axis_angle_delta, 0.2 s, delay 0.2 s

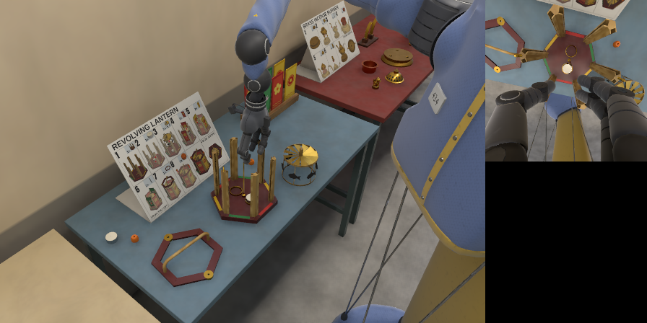R 506 -364 245, 5 -2 -100, -58 -82 -1, 38, tips 0 -31 177, 15 29 178, -15 30 178. Base. Camera 629 644 1078, -7 -76 -65, -100 9 0

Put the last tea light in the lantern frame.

position: 6.4 1.5 5.9; rotation: 0.03 0.04 -1.00 15.9; gripper: 3.8; thumb: 0.0 0.0 0.0; index: 0.0 -0.1 0.0; middle: 0.0 0.0 0.0
base: 0.0 0.0 0.0
